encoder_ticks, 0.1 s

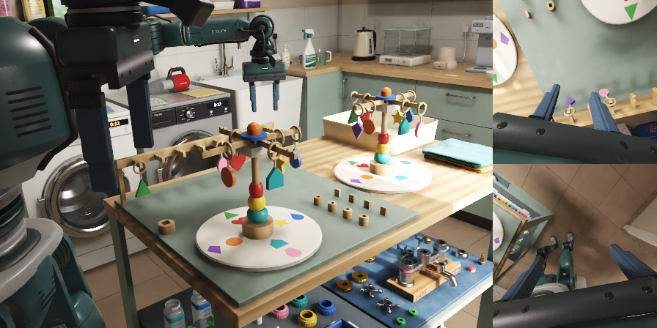R joints 123 66 -92 120 -63 107 -122, 339 -271 1237, 0 0 -100, 0 -100 0, 110. L joints 107 74 -106 76 -86 92 -79, 449 538 1097, 0 0 -100, -98 -18 0, 48. Torso joints 494. Base. Camera 489 -680 1372, -8 94 -34, 100 6 -5
3451,2794,997,3411,1326,3264,659,110,3265,2895,846,2909,1075,3092,1152,48,494,0,0,2048

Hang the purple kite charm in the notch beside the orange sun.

3451,2793,997,3410,1326,3264,659,110,3232,2918,843,2821,1068,3064,1214,48,494,0,0,2048
